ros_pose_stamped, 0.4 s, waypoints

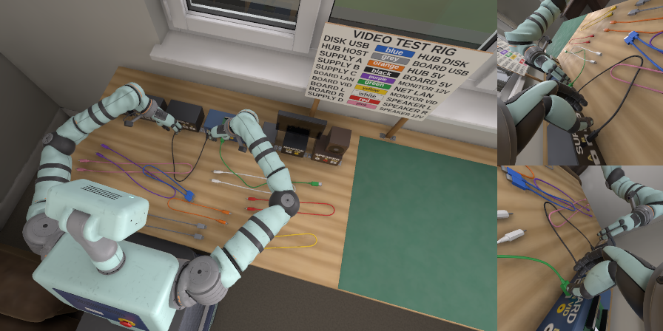R 633 -103 823, 19 7 -98, -15 99 4, 24, tips 12 21 104, 20 58 105, 6 57 105. L 609 79 850, 6 0 -100, 0 100 0, 21, tips 13 -22 104, 20 -55 105, 6 -56 105. Base. Camera 174 -351 1792, 36 11 -93, 26 -97 -1
right_pose: {position: {x: 0.6335, y: -0.1030, z: 0.8235}, orientation: {x: -0.075, y: 0.992, z: 0.027, w: 0.096}}
right_gripper: {position: 0.0242}
right_thumb: {thumb_x: 0.0125, thumb_y: 0.0210, thumb_z: 0.1045}
right_index: {index_x: 0.0198, index_y: 0.0582, index_z: 0.1052}
right_middle: {middle_x: 0.0055, middle_y: 0.0574, middle_z: 0.1052}
left_pose: {position: {x: 0.6091, y: 0.0792, z: 0.8499}, orientation: {x: 0.000, y: 1.000, z: -0.002, w: 0.030}}
left_gripper: {position: 0.0206}
left_thumb: {thumb_x: 0.0125, thumb_y: -0.0224, thumb_z: 0.1041}
left_index: {index_x: 0.0204, index_y: -0.0554, index_z: 0.1053}
left_middle: {middle_x: 0.0056, middle_y: -0.0559, middle_z: 0.1051}
base: {forward: 0.0000, left: 0.0000, turn_left: 0.000}

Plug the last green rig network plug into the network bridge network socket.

right_pose: {position: {x: 0.6070, y: -0.0894, z: 0.8515}, orientation: {x: -0.001, y: 1.000, z: 0.000, w: 0.031}}
right_gripper: {position: 0.0253}
right_thumb: {thumb_x: 0.0124, thumb_y: 0.0211, thumb_z: 0.1045}
right_index: {index_x: 0.0195, index_y: 0.0580, index_z: 0.1051}
right_middle: {middle_x: 0.0056, middle_y: 0.0580, middle_z: 0.1055}
left_pose: {position: {x: 0.6088, y: 0.0789, z: 0.8501}, orientation: {x: 0.000, y: 1.000, z: -0.002, w: 0.030}}
left_gripper: {position: 0.0207}
left_thumb: {thumb_x: 0.0125, thumb_y: -0.0225, thumb_z: 0.1043}
left_index: {index_x: 0.0205, index_y: -0.0561, index_z: 0.1052}
left_middle: {middle_x: 0.0056, middle_y: -0.0563, middle_z: 0.1051}
base: {forward: 0.0004, left: -0.0001, turn_left: 0.000}
